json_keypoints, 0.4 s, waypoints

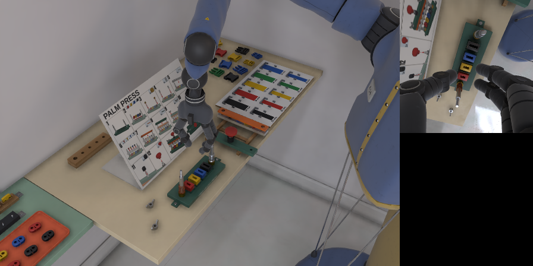R 655 -86 170, -1 -1 -100, -95 30 1, 30, tips 0 -27 176, 15 25 179, -15 26 179. Camera 604 997 1156, 3 -76 -65, -100 -3 0
{"arm": {"points": [656.2, -85.1, 290.3, 679.0, -94.0, 170.2, 631.0, -78.8, 170.5], "thumb": [0.0, -27.3, 176.4], "index": [15.2, 25.4, 178.5], "middle": [-15.2, 25.6, 178.6]}}

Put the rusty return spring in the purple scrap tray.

{"arm": {"points": [705.0, -3.1, 274.5, 726.0, -16.6, 154.4, 683.0, 10.6, 154.6], "thumb": [0.0, -27.8, 176.6], "index": [15.2, 25.3, 178.6], "middle": [-15.2, 25.5, 178.7]}}
